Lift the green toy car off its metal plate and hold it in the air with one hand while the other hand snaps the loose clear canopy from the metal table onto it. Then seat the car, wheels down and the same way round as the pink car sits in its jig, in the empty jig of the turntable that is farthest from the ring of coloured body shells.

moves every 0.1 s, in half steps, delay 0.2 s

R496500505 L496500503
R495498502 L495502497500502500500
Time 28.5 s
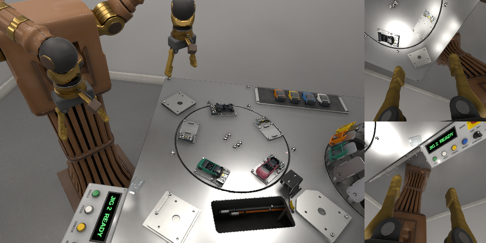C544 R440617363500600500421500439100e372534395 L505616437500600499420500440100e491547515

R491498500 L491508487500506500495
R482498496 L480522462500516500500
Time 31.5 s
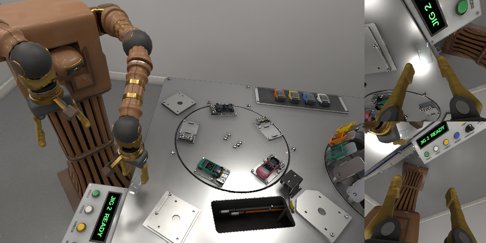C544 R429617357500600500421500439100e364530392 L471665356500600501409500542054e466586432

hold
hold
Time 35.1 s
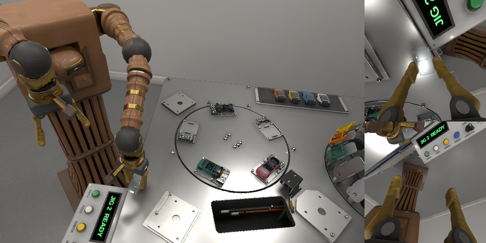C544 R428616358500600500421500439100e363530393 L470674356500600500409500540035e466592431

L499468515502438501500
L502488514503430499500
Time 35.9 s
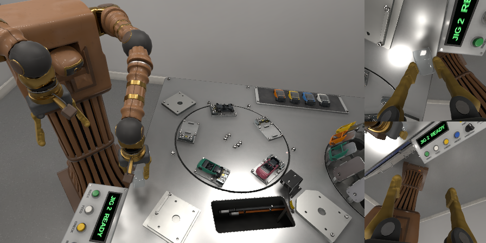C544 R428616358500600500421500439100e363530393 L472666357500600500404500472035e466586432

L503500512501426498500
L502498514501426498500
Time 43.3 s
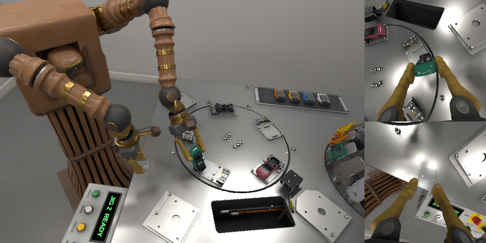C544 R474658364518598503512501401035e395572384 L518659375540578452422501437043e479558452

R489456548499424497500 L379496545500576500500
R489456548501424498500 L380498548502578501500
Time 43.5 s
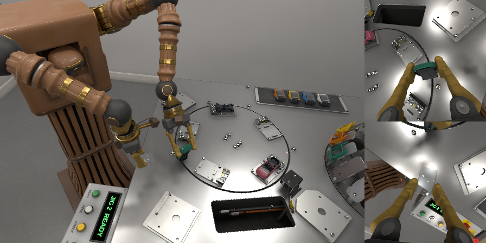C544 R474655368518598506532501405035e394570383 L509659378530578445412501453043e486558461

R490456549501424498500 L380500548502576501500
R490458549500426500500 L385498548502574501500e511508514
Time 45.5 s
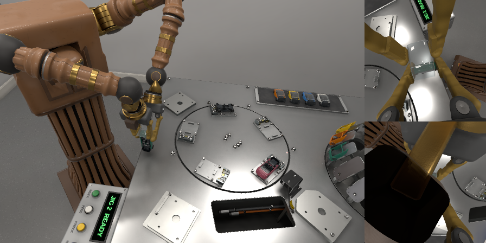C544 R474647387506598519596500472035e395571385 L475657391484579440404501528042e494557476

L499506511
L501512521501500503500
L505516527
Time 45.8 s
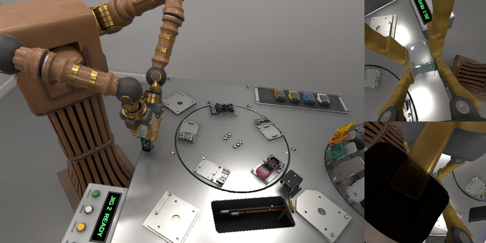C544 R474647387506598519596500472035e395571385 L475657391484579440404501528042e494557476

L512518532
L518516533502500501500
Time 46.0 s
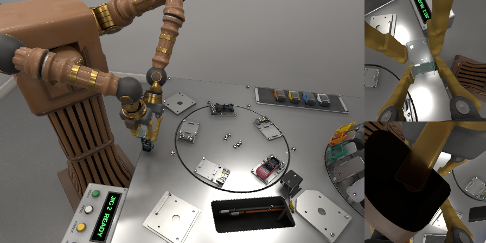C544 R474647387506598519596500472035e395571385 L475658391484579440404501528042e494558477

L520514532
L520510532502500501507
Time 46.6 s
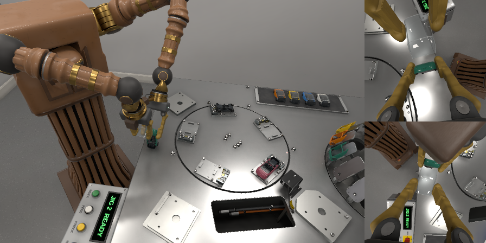C544 R474647387506598519596500472035e395571385 L479661398482579441404499528042e497560483

L510506540
L508508539
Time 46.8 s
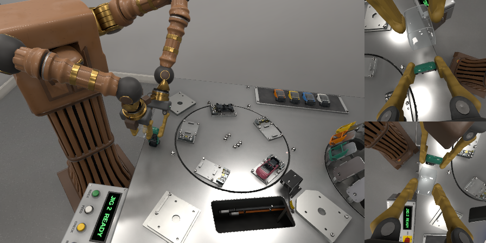C544 R474647387506598519596500472035e395571385 L480662401482579441404499528042e498561485

L508510539
R496500503 L508514539
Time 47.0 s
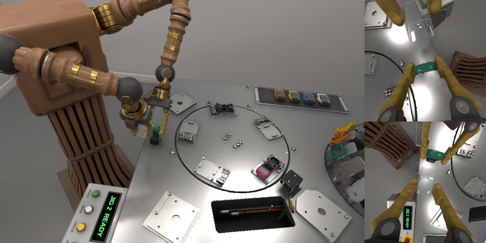C544 R474647387506598519596500472035e395571385 L481662403482579441404500528042e499561488

L507514532
L506514525
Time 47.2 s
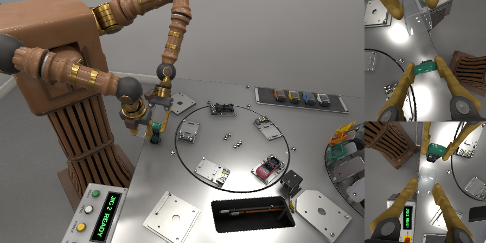C544 R474647387506598519596500472035e395571385 L482662406482578441404500528043e500561491

L501510516
hold
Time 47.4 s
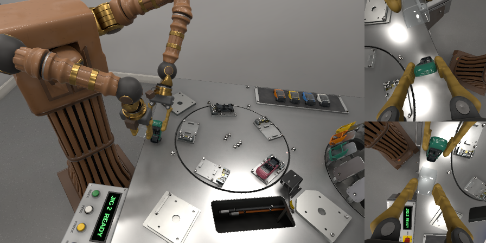C544 R474647387506598519596500472035e396571385 L483663409482579441404500528042e500562494

hold
hold
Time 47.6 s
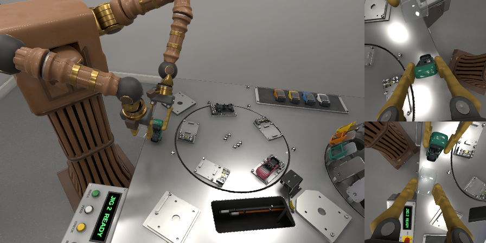C544 R474647387506598519596500472035e396571385 L483663410482579441404500528042e500562495

hold
L499504506
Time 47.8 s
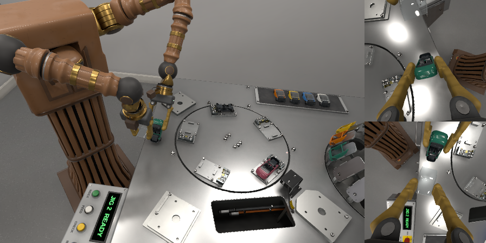C544 R474647387506598519596500472035e396571385 L483664410482579441404499528042e501562495

L501506512
L504512520501500498500
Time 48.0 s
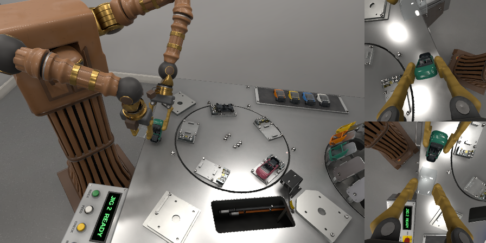C544 R474647387506598519596500472035e396571385 L483664410482579441404499528042e501562495

L507520528
L509528533
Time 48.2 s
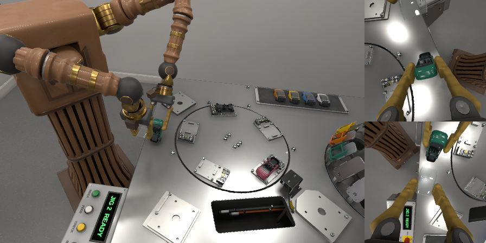C544 R474647387506598519596500472035e396571385 L483664411482579441404499528042e501563495

L508534535
L507536532
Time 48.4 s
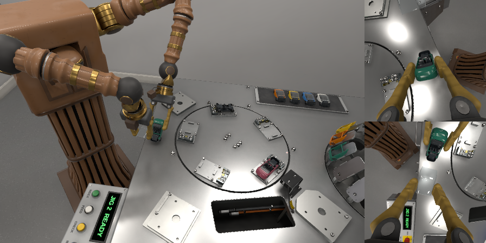C544 R474647387506598519596500472035e396571385 L484665412483579441404500528042e501564497

L505538527500498500500
L503534521e514544493
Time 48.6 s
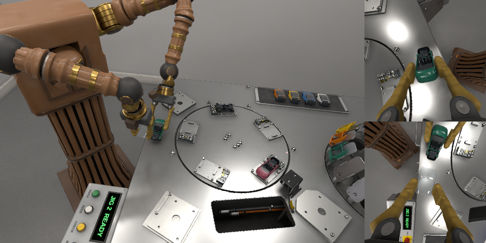C544 R474647387506598519596500472035e396571385 L484668415483579441404500528042e503566499

L503530517e512540488
L503520512e508528484
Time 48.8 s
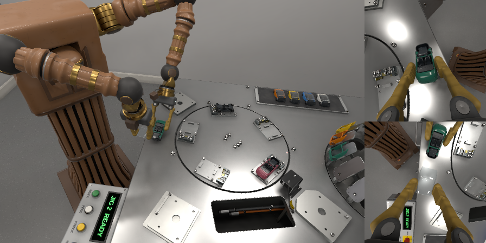C544 R474647387506598519596500472035e396571385 L485671417483579441404500528042e504570501

L500514509500500500510e504514473
Le501506465
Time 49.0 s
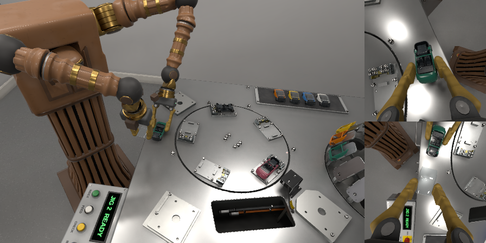C544 R474647386506598519596500472035e396571385 L485674418483579441404500528042e505574503

R494498504 L497504505500500500510
hold
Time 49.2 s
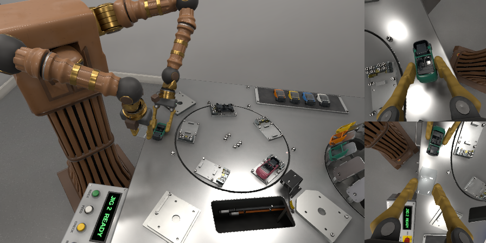C544 R474647387506598519596500472035e396571385 L486675418483579441404500528043e505576505

hold
hold
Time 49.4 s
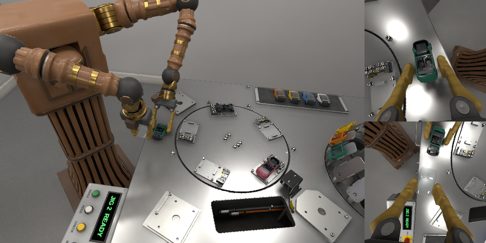C544 R474647387506598519596500472035e396571385 L486675418483579441404500528053e506576505

L495502502500502500500
L494502499501504498490
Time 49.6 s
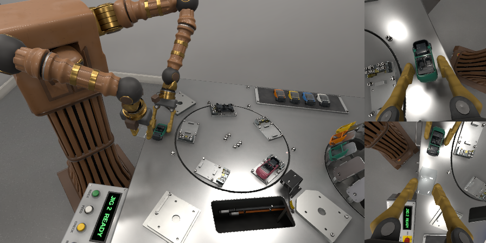C544 R474647387506598519596500472035e396571385 L486675418483579441404500528053e506576505

L495502497501504498490
L496502498501504498467
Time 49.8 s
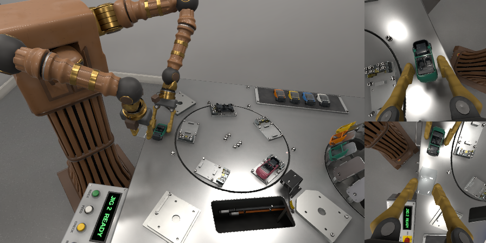C544 R474647387506598519596500472035e396571385 L486675418483579441404500528053e506577505

L498502499500502500500
hold
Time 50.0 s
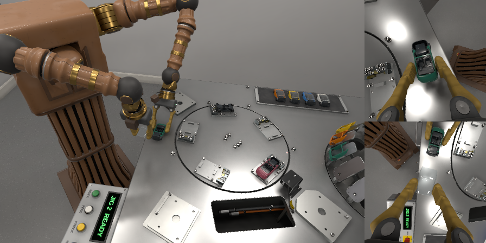C544 R474647387506598519596500472035e396571385 L485675418482579441404500529043e506576504

hold
hold
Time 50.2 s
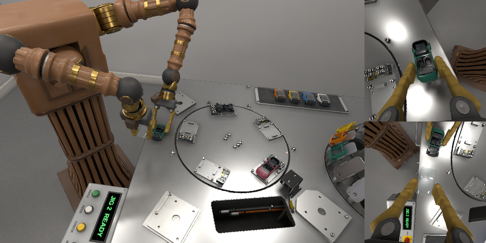C544 R474647386506598519596500472035e396571385 L485675418482579441405500530042e505575503

hold
R497498507 L498496504
R499500513 L498486504
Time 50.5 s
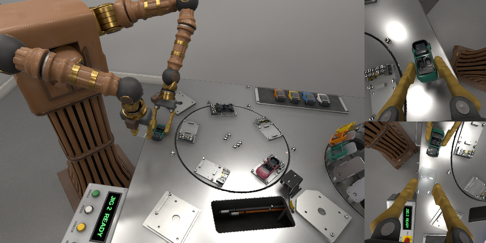C544 R474647387506598519596500472035e396571385 L485675418482579441405500530041e505575503

R503502521 L498468504
R507504528 L498448504
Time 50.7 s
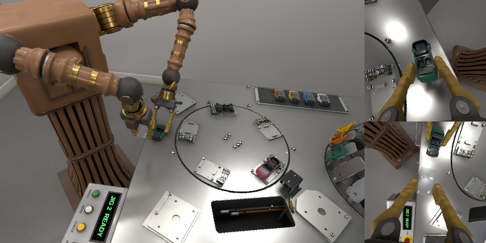C544 R474647387506598519596500472035e396571385 L485675418482579441405500530041e505575503

R510504531 L494434495
R511504534 L489430481
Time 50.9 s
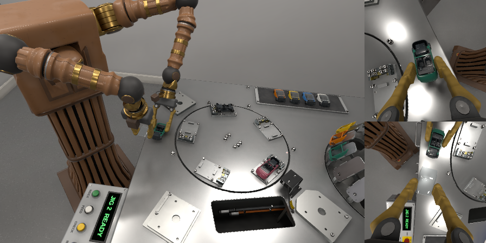C544 R475647388505598519596500472035e396571386 L486673418482579441405500530041e505573503

R508504530 L481444456502498501500
R505502522498502499500 L473464434502496501500
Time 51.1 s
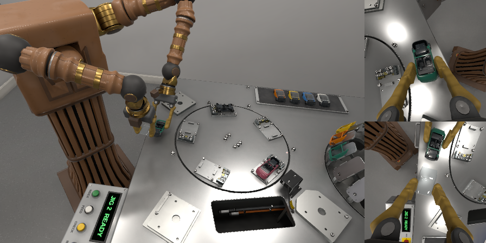C544 R476648390505598519596500472035e397572387 L485667417482579441405500530041e503568502

R500502513 L470480422
L469486424
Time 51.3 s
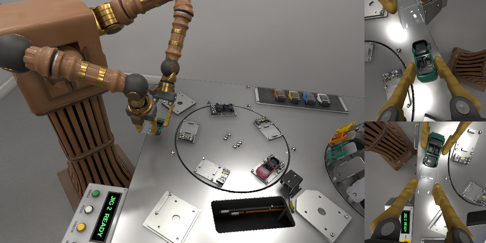C544 R477648393505598519596500472035e399572389 L484662413482579441405500530041e501562499

L474484442
L480482458
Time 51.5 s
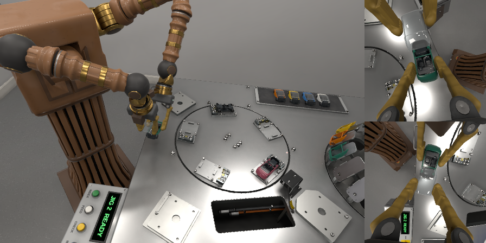C544 R478649393506598519596500471035e399573390 L482661407482579442404500529041e499560493

L485484475
L491488487
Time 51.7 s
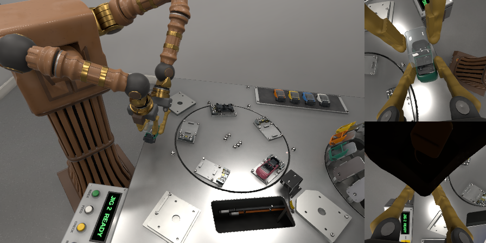C544 R478649393506598519596500471035e399573390 L480660401482579442404500529041e498559487

R494498504
hold
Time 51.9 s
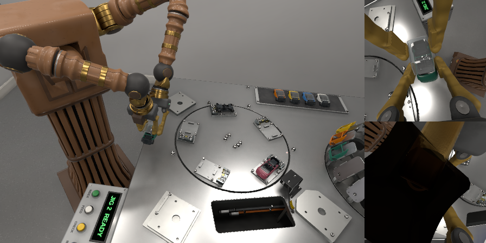C544 R478649394506598519596500471035e399573390 L479658399482579442404500529041e497558485

hold
hold
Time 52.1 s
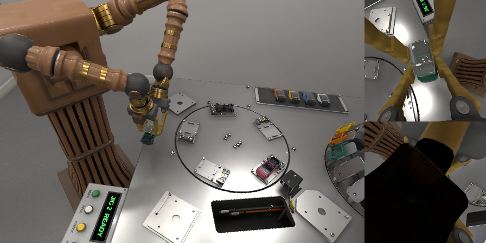C544 R478649393506598519596500471035e399573390 L479658398482579441404500529041e496557484

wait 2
L495504506
hold
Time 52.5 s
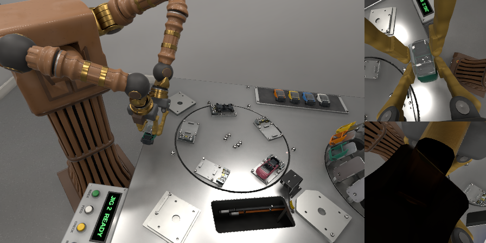C544 R478649394506598519596500471035e399573390 L479657398482579441404500529041e496557484

hold
hold
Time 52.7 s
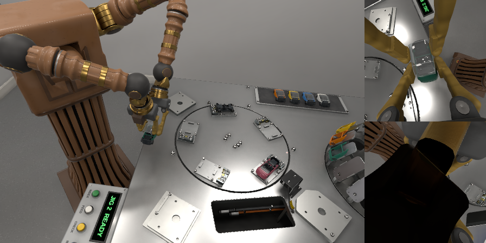C544 R478649394506598519596500471035e399573390 L479658398482579441404500529041e496557484

R494502504
R493506501503500499500
R493512501
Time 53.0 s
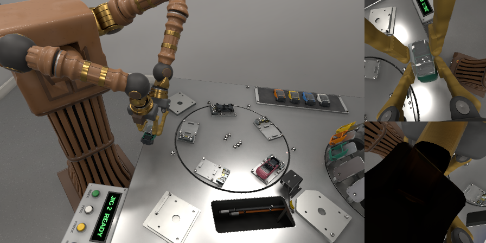C544 R478649394506598519596500471035e399573390 L479658398482579441404500529041e496557484

R494518499504498500500
R494520499503498499500
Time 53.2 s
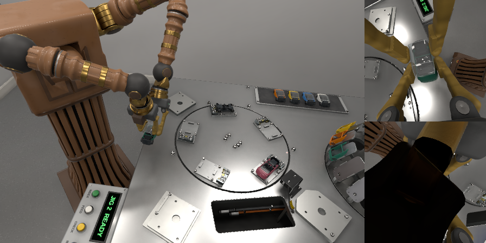C544 R478649394506598519596500471035e399573390 L479658398482579441404500529041e496557484

R493520501
R495514502
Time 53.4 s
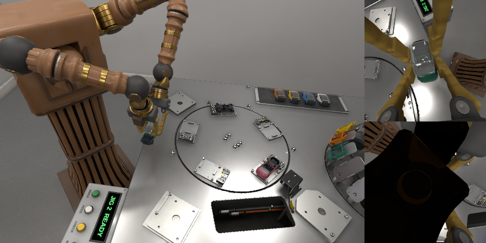C544 R478650393506598520596500472035e399574389 L479658398482579441404500529041e496557484

R492508503
R494506504
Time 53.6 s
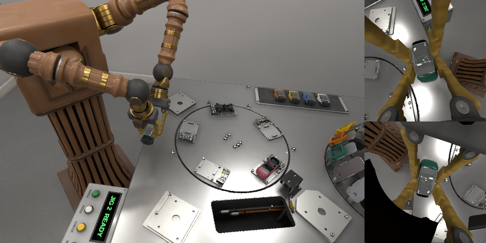C544 R478652393506598521596500472035e400576389 L479658398482579441404500529041e496557484

hold
R494504504
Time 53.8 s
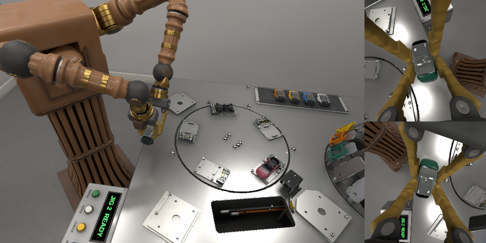C544 R478653393506598521596500472035e400576389 L479658398482579441404500529041e496557484

R492504503
R493504506
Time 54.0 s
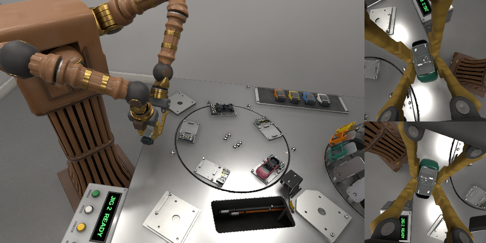C544 R478654393506598521596500472035e400576389 L479658398482579441404500529041e496557484

R493504506
R495504506
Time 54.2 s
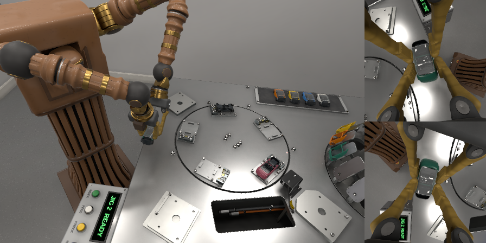C544 R478654393506598521596500472035e400577389 L479658398482579441404500529041e496557484

R495504506
R494506508
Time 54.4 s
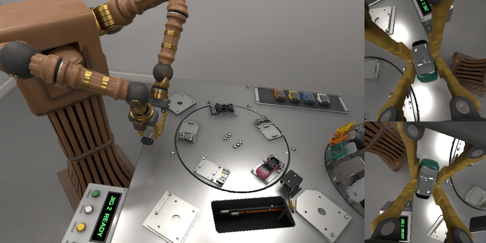C544 R478654393506598521596500472035e400577389 L479658398482579442404500529041e496557484

L494500504
R494506508
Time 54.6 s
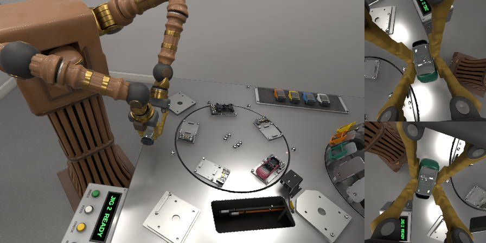C544 R478655393506598521596500472035e400577389 L479658398482579442404500529041e496557484

R494506508
hold
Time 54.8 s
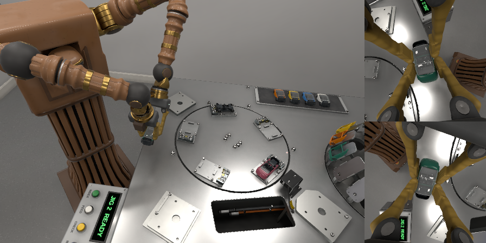C544 R478655393506598521596500472035e400577389 L479658398482579442404500529041e496557484

hold
R493498506
